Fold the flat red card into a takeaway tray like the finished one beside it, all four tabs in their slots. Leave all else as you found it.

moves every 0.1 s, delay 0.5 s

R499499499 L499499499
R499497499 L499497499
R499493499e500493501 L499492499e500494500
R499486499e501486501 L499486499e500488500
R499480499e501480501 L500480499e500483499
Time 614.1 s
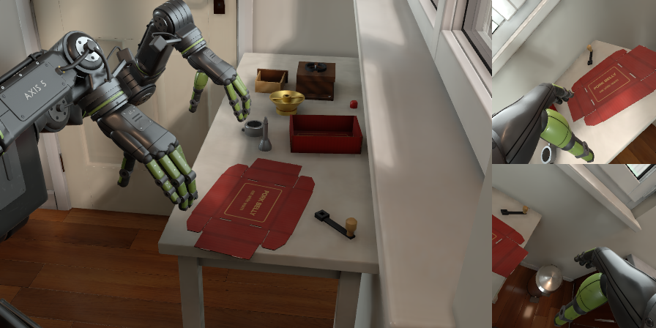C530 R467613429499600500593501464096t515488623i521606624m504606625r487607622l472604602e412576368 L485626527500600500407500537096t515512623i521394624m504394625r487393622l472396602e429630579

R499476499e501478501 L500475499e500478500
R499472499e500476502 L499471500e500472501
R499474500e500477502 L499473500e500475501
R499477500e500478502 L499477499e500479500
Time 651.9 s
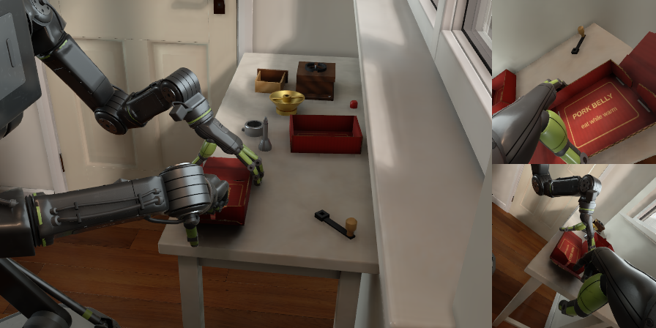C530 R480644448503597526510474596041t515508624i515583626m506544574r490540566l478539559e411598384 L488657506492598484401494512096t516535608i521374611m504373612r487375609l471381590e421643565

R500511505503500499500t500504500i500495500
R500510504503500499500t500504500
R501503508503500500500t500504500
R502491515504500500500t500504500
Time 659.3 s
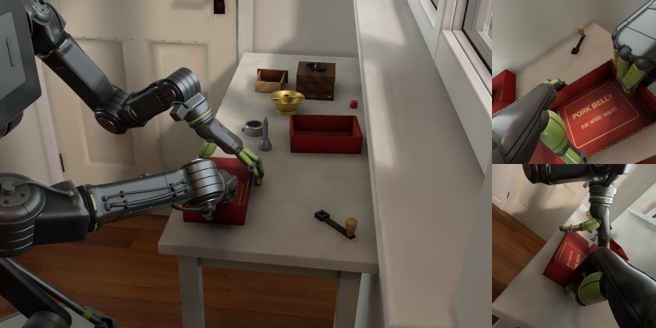C530 R483658476502598522511478597000t516540622i516556624m507545563r490543556l478542551e423603399 L488657506491598484401493512096t516535608i521374611m504373612r487375609l471381590e421643565

R499505503t502516493i502487494
R498508503t500516494i497488495
R499510503t501515494i500489496
R499512503t502514495i501490496
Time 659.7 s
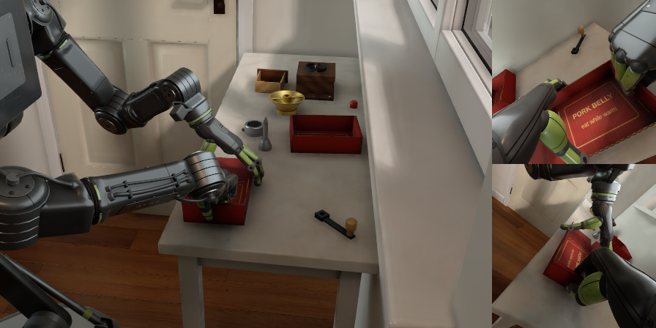C530 R483658476502598519511481598000t516540622i516556624m507545563r490543556l478542551e424602400 L488657506491598484401493512096t516535608i521374611m504373612r487375609l471381590e421643565

R500514503t502513495
R500515503t501512496i502488495
R499516503
R499517503
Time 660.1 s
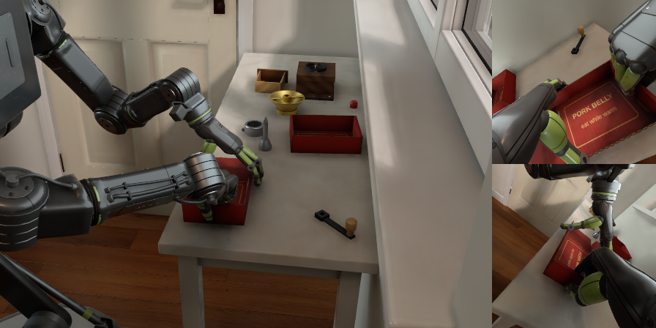C530 R483658476502598519511481597000t516540622i517556623m507545563r490543556l478542551e424602400 L488657506492598484401493512096t516535608i521374611m504373612r487375609l471381590e421643565

R499518502
R499519502
hold
hold
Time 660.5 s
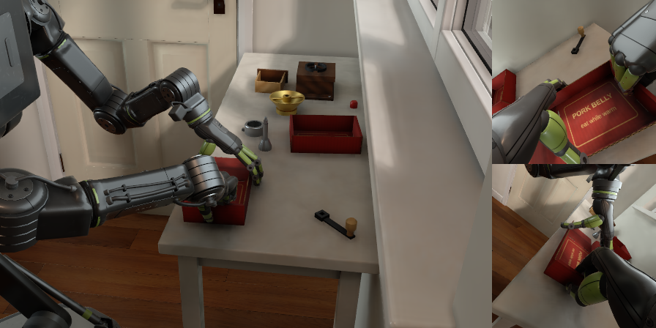C530 R483659476503598520511480597000t516539622i516555623m507546561r490543556l478542551e424603400 L488657506492598484401494512096t516535608i521374611m504373612r487375609l471381590e421643565

R499507502 L500506500i500500499r500499499l500500499
R499497502t501514495i502491497 L500501500t500499500i500498498m500498498r500497498l499497497
R499495502 L500494500499502499500t500501499i500496497m500497497r500495496
L499488500500505498500t500501498i500496497m500497497r500495496l498494493
Rt501514495i501487495 L499484500501510498500
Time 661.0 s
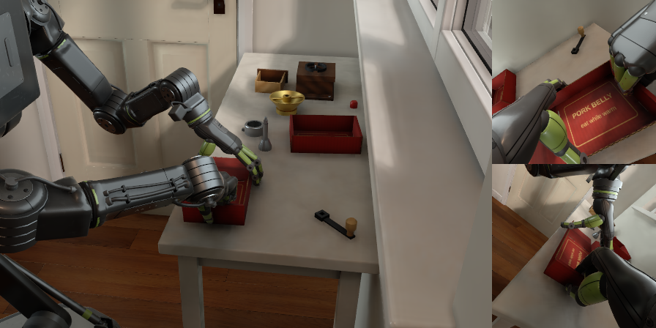C530 R483659477504598520511480597000t516538623i517555623m507546560r490543556l478542551e424604401 L487657506492598484401494512096t516535608i521374611m504373612r487375609l471381590e421643565

L499483500501516498500
R498499496 L501484500501518499500
R497499491 L504486500502518499500
R496499485500501500500 L506488501502519499500
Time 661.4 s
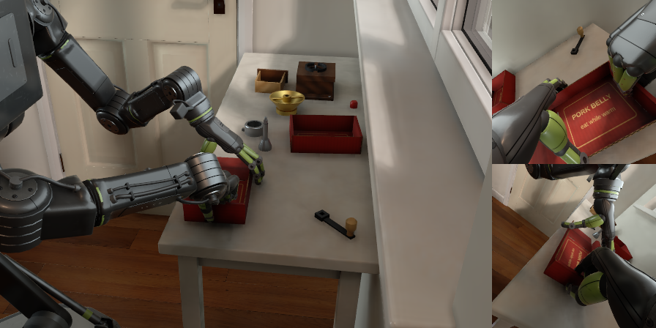C530 R484659477501598519511481598000t516539623i517556624m507545563r490543556l478542551e424603400 L488656506491598484401493515096t515536607i521372608m504371610r487371607l470378588e421643565

R495499481500502500500 L506489501502519500500
R494499481500502500500 L507489502502518500500
R495499484500502500500 L508490502502518499500
R496499488e495496492 L508491502501519499500
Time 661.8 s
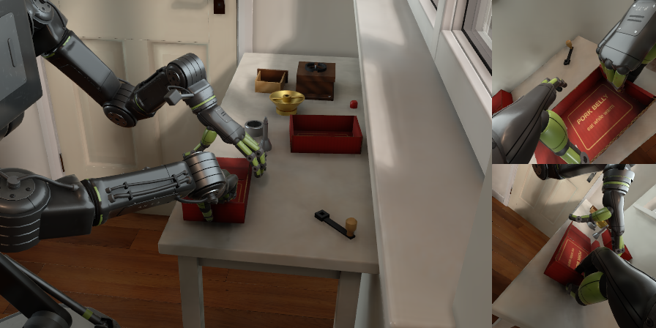C530 R483658476502598519511481598000t516539623i516556624m507545563r490543556l478542551e424602400 L488649506490599489407494536096t516536606i521370607m504370608r487369605l469375583e425640568

R497500493 L506493502501518500500
R499506497 L503495502501511500500
R499513499
R498510500
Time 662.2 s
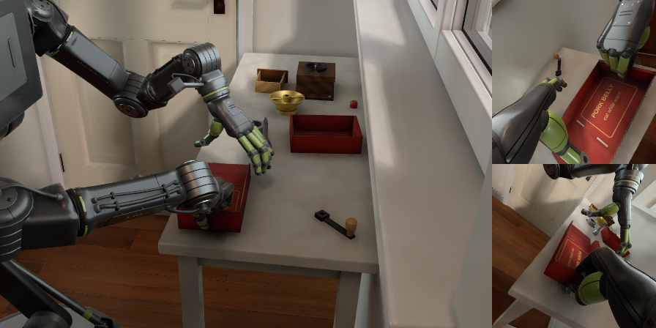C530 R481658468502598519513481597000t515539623i516556624m507545563r490543556l478542551e420602395 L492645507488599495420493560096t516536606i521370607m504370608r487369605l469375583e431634570

R498510499
R498510500499500501500
hold
hold
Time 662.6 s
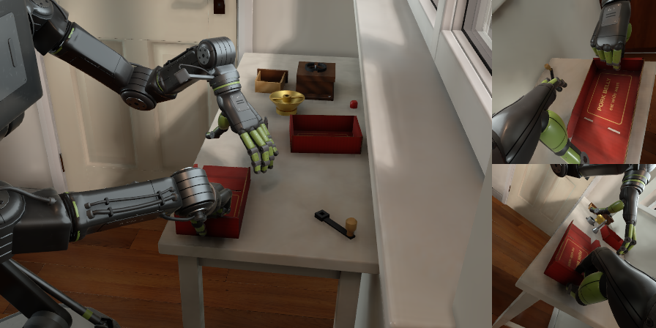C530 R481659466502598519514481597000t516539623i516555624m507545562r490543556l478542551e418602392 L494643508488599500434493575096t516536606i521370607m504370608r487369605l469375583e436629571

hold
Lt500498503i499503504m500507503r500502501
Lt502492508i496510509m500539507r500524510l501508508
Lt500484514i495516513m501572490r500567502l503538522
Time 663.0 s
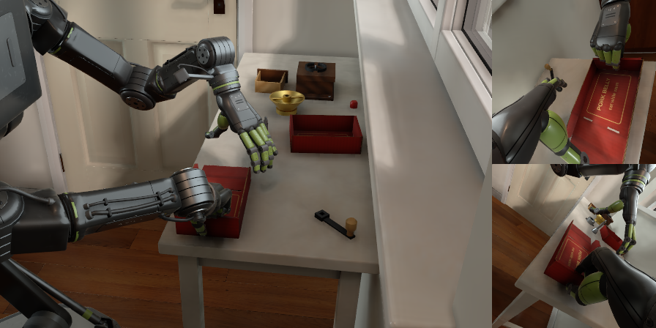C530 R481659466503598519514480597000t516539623i516555624m507546562r490543556l478542551e418602392 L494643508488599500434493575096t516536606i521370607m504370608r487369605l469375583e436629571

Lt497481513i495523514m502574467r502581476l507574509
Lt500484509i498516509m502548460r503563452l509576472
Lt500490504i499510504m501518473l506547458
Lt501495502l503514469
Ll501501490
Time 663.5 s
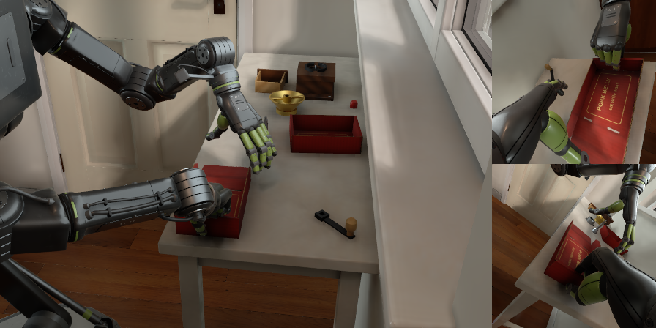C530 R481659466503598519514480597000t516539623i516555624m507546562r490543556l478542551e418602392 L494643508488599499434493575096t516532611i519375613m504393615r487383611l470379588e436629571

Ll501500497
hold
L500500501500501499500t500498501i500498499l500500498
L503500504501507498500l500500498
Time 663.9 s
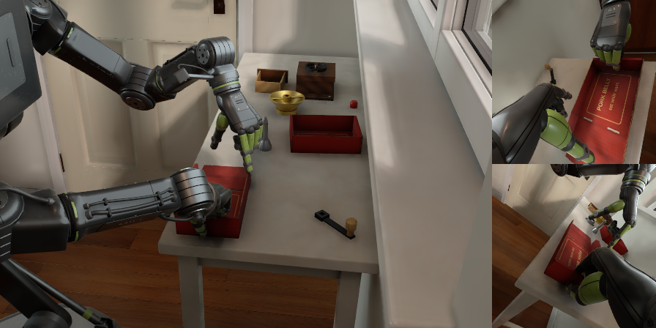C530 R481659466503598519514480597000t516539623i516555624m507546562r490543556l478542551e418602392 L494643508488599499434493575072t516513623i516396624m506456576r490459569l478461567e436629571

L506501507502513497500t500496501i499499500l500500498
L509501510502515496500t500495502i499503501m500500499r500500499l500500498
L510502511501516495500i499500500l500500499
L511501513501516495500t500492502i500506501l500500499
L511501513502516495500t500497500i500501500
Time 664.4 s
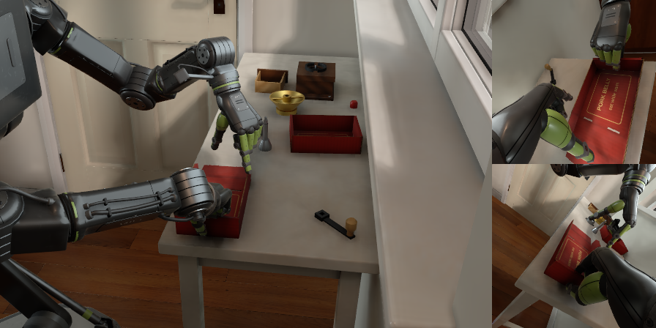C530 R481659466503598519514480597000t516539623i516555624m507546562r490543556l478542551e418602392 L494643508489599500434493575069t515512623i516399625m506457575r490460566l479461562e436629571

L511502512502516496500t500496501i501503501
L511502512501517496500t500487501i501512502m500500497r500500498l501500498
L510502513501517495500t500499499i500502499m500500501r500500501l501500500
L510501513502516495500t500502498i500497498r500500501
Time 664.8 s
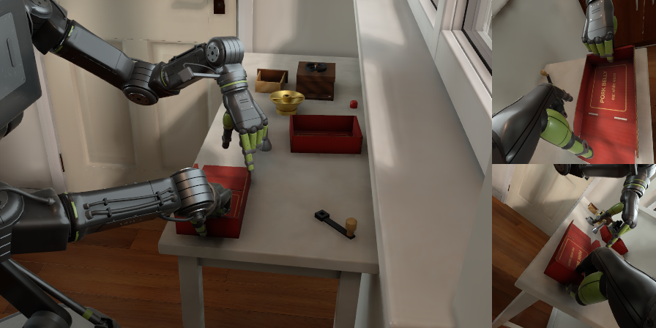C530 R481659466503598519514480597000t516539623i516555624m507546562r490543556l478542551e418602392 L498644512495600504451494587063t515507625i515401626m506457574r490460566l478461560e438626573

L510503513502516496500t499505498i499494498
L510504512502516496500t500499499i500501499l500500501
L508509509502516495500t500497500i500503500
L505512506501515495500t500488501i500512501m500500497r500499498l500500498
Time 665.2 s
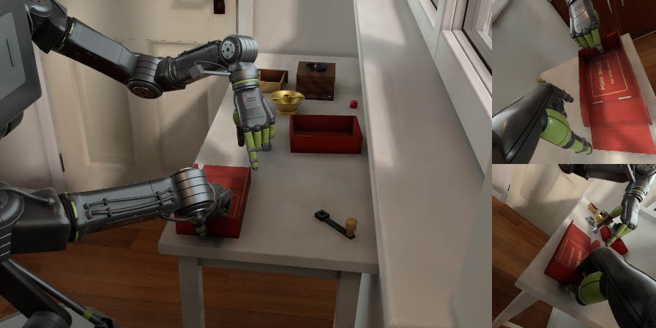C530 R481659466503598519514480597000t516539623i516555624m507546562r490543556l478542551e418602392 L503645517503600506473495596054t515501626i515406627m506456573r490460565l478461559e440623575

L502513503501511497500t500497499i500503498m501500500r500499500l500501500
L498511501501506498500t500491500i500508500m500500499r500500499l500500499
L491508501t500504499i500496498m500500501r500500501l500500501
L484506501t497503499i500497499
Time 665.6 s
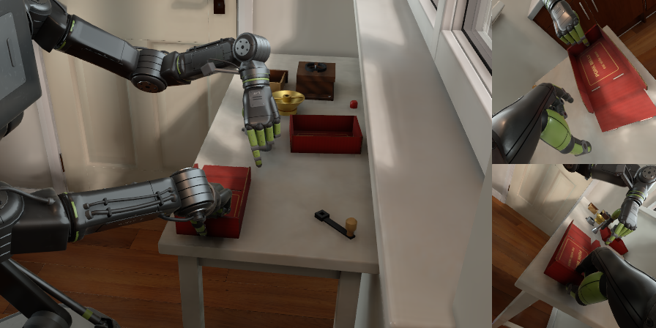C530 R481659466503598519514480597000t516539623i516555624m507546562r490543556l478542551e418602392 L508646523512599507496493600054t515500624i515406626m506457575r490460566l479461559e443619575

L480503497r500500501
L480500491
L486499482i500498500
L492500474
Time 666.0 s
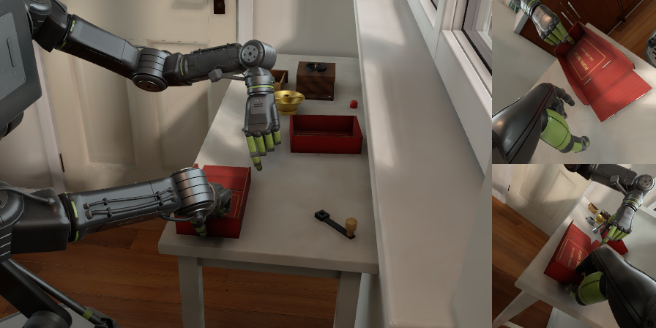C530 R481659466503598519514480597000t516539623i516555624m507546562r490543556l478542551e418602392 L510651524518598507512491599042t515493624i515414625m506457574r490459565l479461559e443619575

L497499468t501500500
L499499469
L499497479i500498499
L499493492t501500500
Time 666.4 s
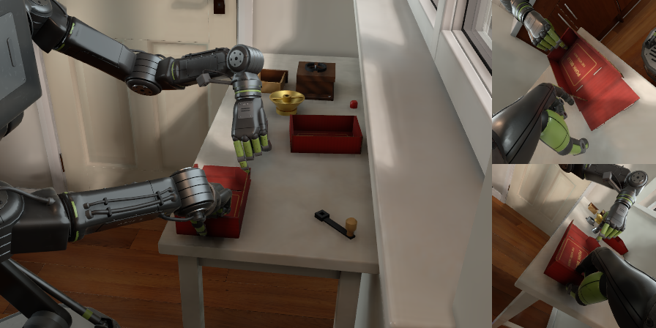C530 R481659466503598519514481597000t516539623i516555624m507546562r490543556l478542551e418602392 L502653523519598507512491599046t512495623i515412624m506457574r490459566l478461559e438623578

L498483504500500502500
L493476512500500504500
L480482519500499505500
L467493524501499505500i499501501
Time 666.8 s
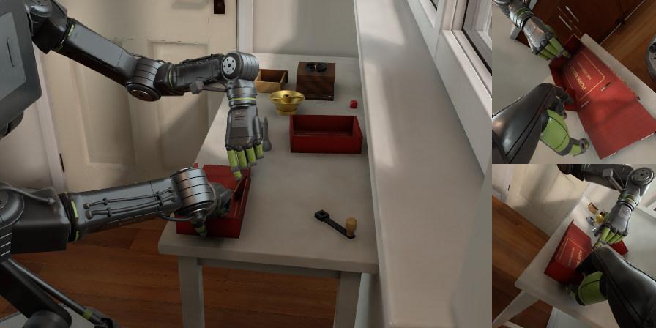C530 R481659466503598519514480597000t516539623i516555624m507546562r490543556l478542551e418602392 L500653511518598507512491599047t513495623i515411624m506457574r490460566l478461559e440624572

L460499526501499506500i500501501
L458500526500499506500
L458501526500500506500
L461504524501500505500
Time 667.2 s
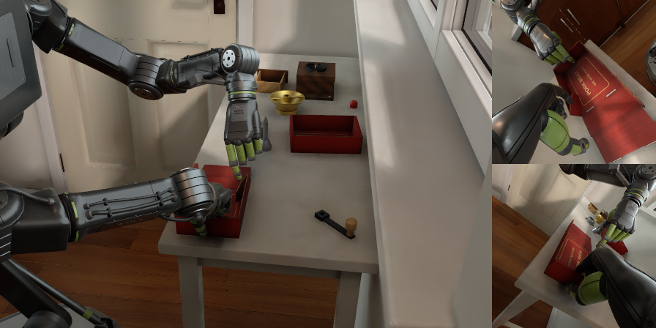C530 R481659466503598519514480597000t516539623i516555624m507546562r490543556l478542551e418602392 L498647511515599507513491599047t514495623i515410623m506457574r490460566l478461559e442622572

L473513516501500505500
L487520508
L503517502500500502500
L515509498
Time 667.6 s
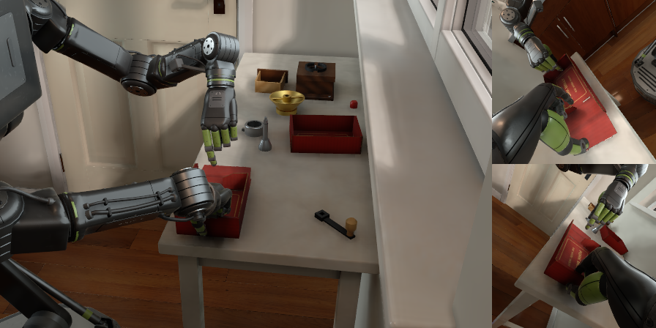C530 R481659466503598519514480597000t516539623i516555624m507546562r490543556l478542551e418602392 L482645522508599508512491599047t514495623i515410624m506457574r490460566l478461559e433625584

L519503491
L517501485
L510500479
L502499473
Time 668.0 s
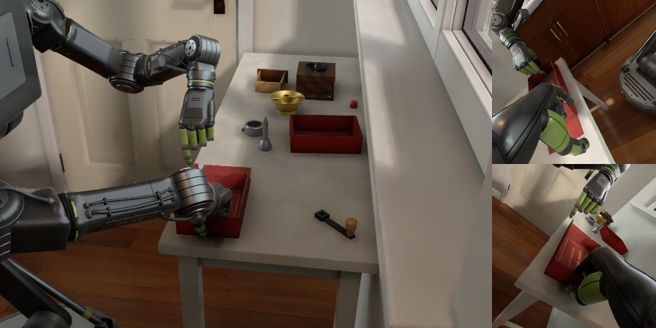C530 R481659466503598519514481597000t516539623i516555624m507546562r490543556l478542551e418602393 L470650529502600509513491599047t514495623i515411624m506457574r490460566l478461559e424628592

L496499469i499499499
L493499469
L495496479
L498493492t501499498i501502496
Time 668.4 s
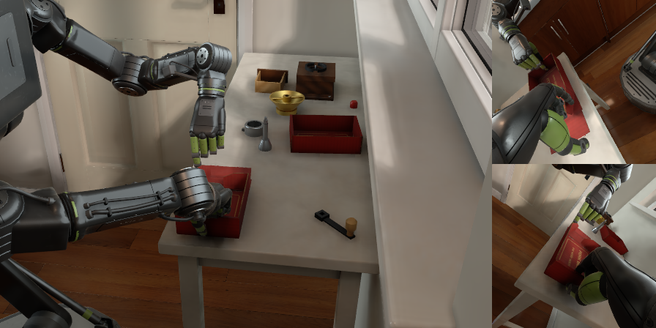C530 R481659466503598519514481597000t516539623i516555624m507546562r490543556l478542551e418602393 L477653526501600508512491599046t514495623i515411624m506457574r490460566l478461559e428628588

L501486503498500500500t502496498i501503500
L503479511496500501500t501490501i501510500m500500498r500500498l501500498
L510483523495500501500t501481499i501518499m500500497r500500497l501500497
L517494532495500501500t501481499i501519497m500500497
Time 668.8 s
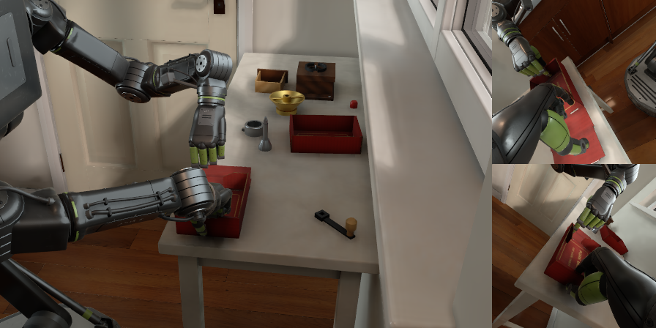C530 R481659466503598519514480597000t516539623i516555624m507546562r490543556l478542551e418602392 L476653514501600509513491599046t514495623i514412624m506457574r490460566l478461559e432629580

L520504535496500501500t502480496i502518495m500500497r500500497l501500497
L520511531496500500500t500513497i499489493m500500503r500500503l500500503
L515523519495500500500t500512489i499484493r500500503
L509534508495500501500t499511487i499487492
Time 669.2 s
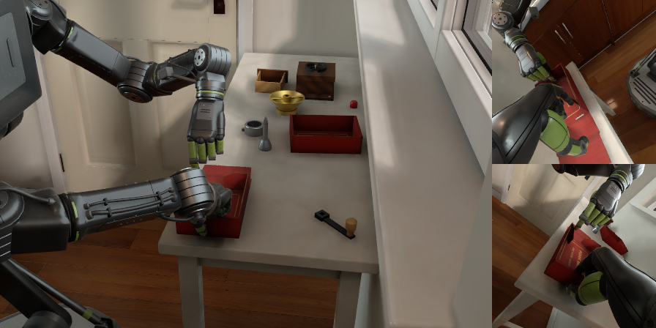C530 R481659466503598519514480597000t516539623i516555624m507546562r490543556l478542551e418602393 L477648513501600506513494599041t515491622i515415623m506456574r490460566l479461559e433628580

L505534502496500501500t499504491i500498493l500500501
L503526500496500500500t500499494i501503495
L501517498t501496497i500501500
L500509496t500498498i500502499
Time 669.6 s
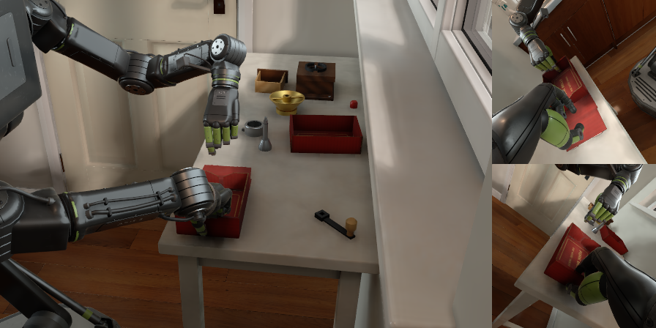C530 R481659466503598519514481597000t516539623i516555624m507546562r490543556l478542551e418602392 L485648527500600499512501599012t517472620i517434618m506457571r490460563l479461556e432625586

L499504492
L498501490
L498501492
L499501496
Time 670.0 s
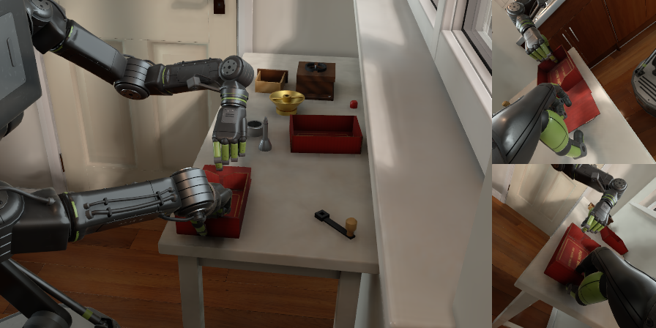C530 R481659466503598519514480597000t516539623i516555624m507546562r490543556l478542551e418602392 L488661529498600492512508599031t516485609i516422608m506456574r490460566l479461560e429629585

hold
hold
L499500496
L498498495t500499499
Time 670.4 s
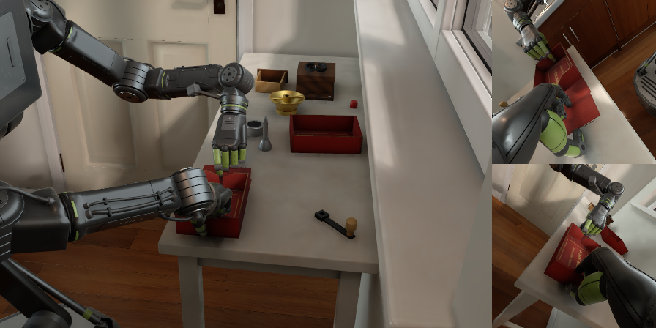C530 R481659466503598519514481597000t516539623i516555624m507546562r490543556l478542551e418602393 L488664526499600492512508599028t516483607i516424608m506456574r490460566l479461560e429630583

L498495494t500498499
L499491493
L499486490
L498484488t500496498
L497485485t499495497
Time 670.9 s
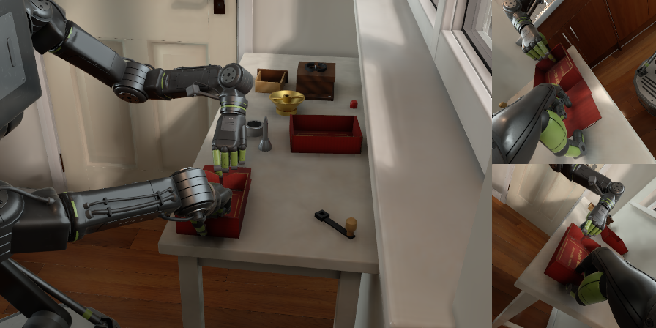C530 R481659466503598519514481597000t516539623i516555624m507546562r490543556l478542551e418602393 L488664525499600492512508599029t516484607i516424607m506456574r490460566l479461560e429630583

L497487483t499494497
L497490481
L497493482
L499494496
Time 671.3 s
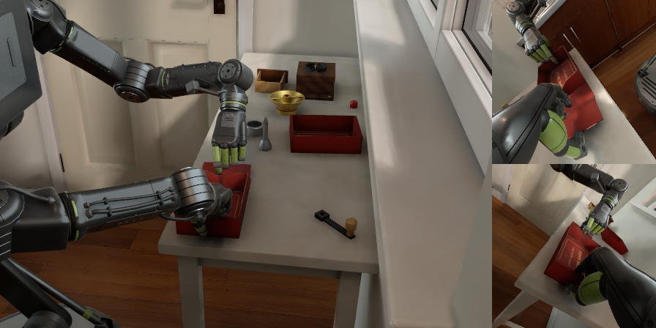C530 R481659466503598519514481597000t516539623i516555624m507546562r490543556l478542551e418602392 L488660524499600492512508599030t517485608i516424607m506456574r490460566l479461560e430630583

L501494514t499500500
L502501525
L501512525t499501500
L501521516t500502501
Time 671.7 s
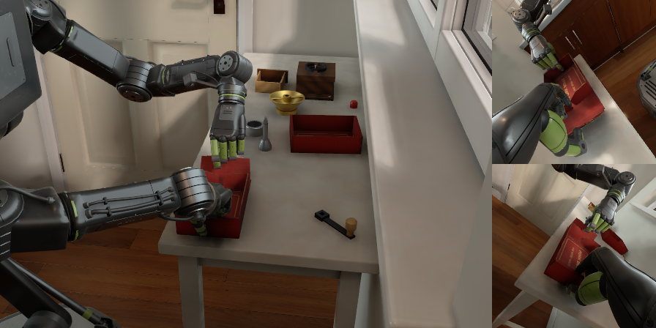C530 R481659466503598519514481597000t516539623i516555624m507546562r490543556l478542551e418602392 L487654519499600492512508599025t517480605i516424607m506456574r490460566l479461560e432628581

R497510499 L500523504t501503501
L499516499
hold
hold
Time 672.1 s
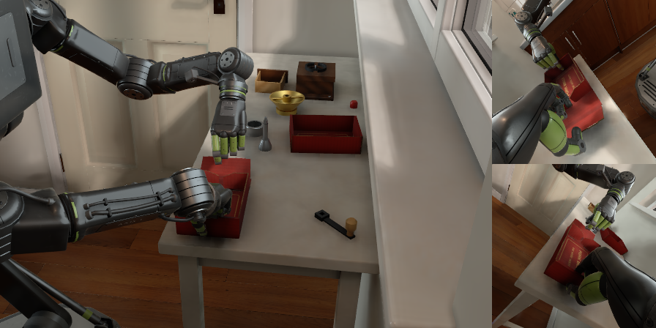C530 R481659466503598519514480597000t516539623i516555624m507546562r490543556l478542551e418602392 L488654524499600492512508599024t516480605i516424607m506456574r490460566l479461560e432628583

hold
hold
hold
hold
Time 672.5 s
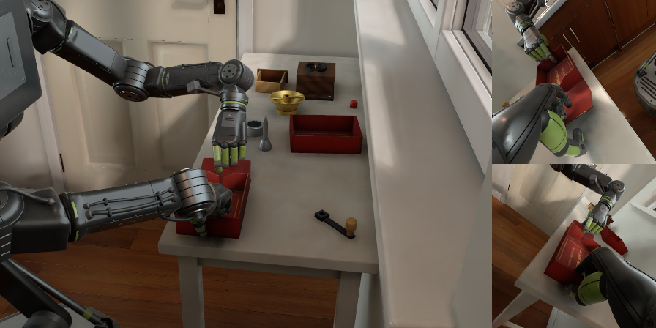C530 R481659466503598519514480597000t516539623i516555624m507546562r490543556l478542551e418602392 L488662527498600492512509599027t516482606i516424607m506456574r490460566l479461560e429629584

L499498499
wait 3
L499501493
L498502485
L497497482
L498490484
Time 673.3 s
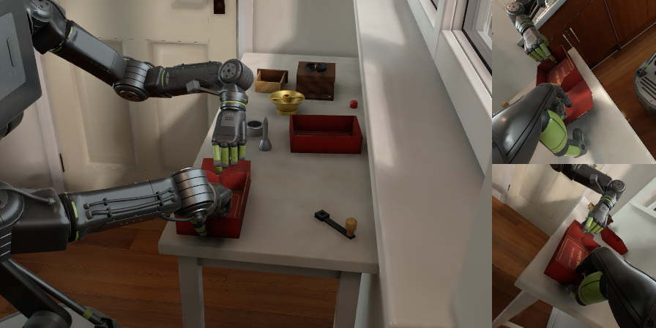C530 R481659466503598519514480597000t516539623i516555624m507546562r490543556l478542551e418602392 L488662527499600492512508599027t516482606i516424607m506456574r490460566l479461560e429629584

L498487484
L498486484
L498484483
L498481481
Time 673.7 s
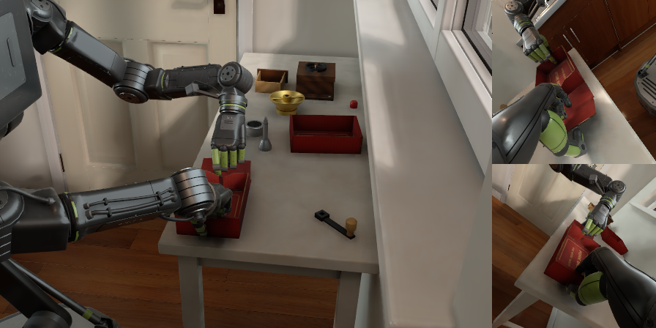C530 R481659466503598519514480597000t516539623i516555624m507546561r490543556l478542551e418602392 L487662523498600492512508599027t516482606i516424607m506456574r490460566l479461560e429630583

L497480477t499500500
L496483472
L496487466t499499500
L496490467e507501477
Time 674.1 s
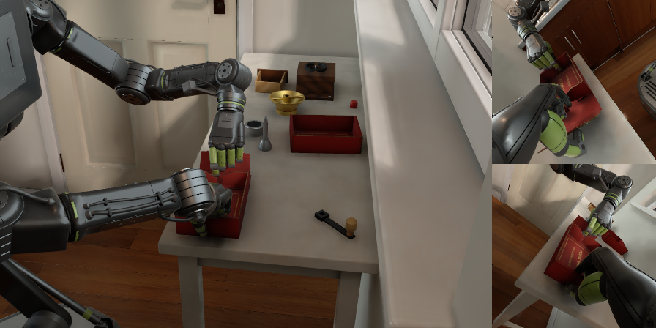C530 R481659466503598519514480597000t516539623i516555624m507546561r490543556l478542551e418602392 L486657516499600492512508599028t517483606i516424607m506456574r490460566l479461560e431630580

L498481485
L501470509
L503474532
L504488542
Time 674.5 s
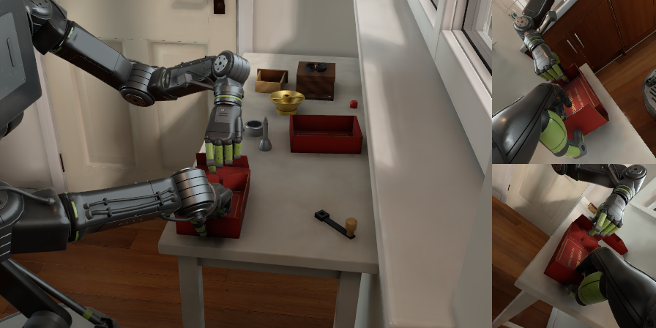C530 R481659466503598519514480597000t516539623i516555624m507546562r490543556l478542551e418602392 L485649506499600492512508599028t516484607i516424607m506456574r490460566l479461560e435629574

L503497530
hold
hold
hold
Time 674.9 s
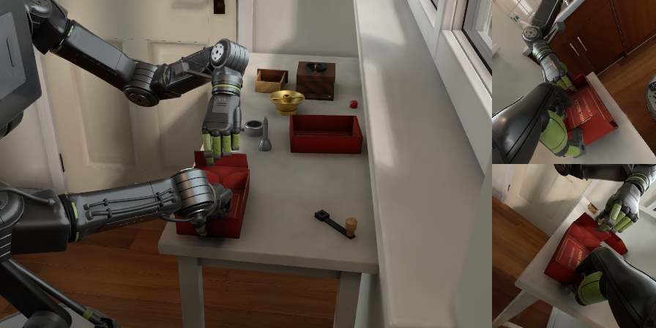C530 R481659466503598519514480597000t516539623i516555624m507546561r490543556l478542551e418602393 L485640503499600492513508599027t516482607i516424607m506456574r490460566l479461560e439626570

hold
hold
hold
L500500501
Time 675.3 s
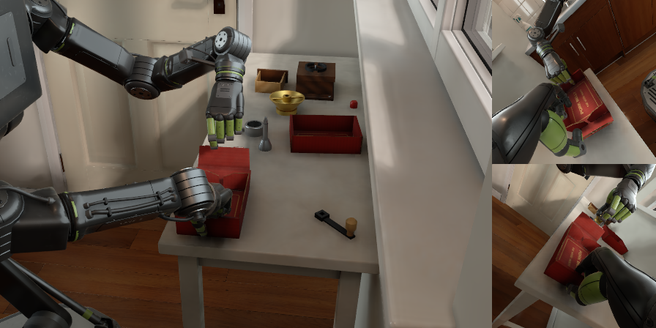C530 R481659466503598519514481597000t516539623i516555624m507546561r490543556l478542551e418602392 L486639513499600491512509599027t516482607i516424607m506456574r490460566l479461560e438625577

hold
hold
hold
Lt501501501i500499502
Lt502505508i499493510
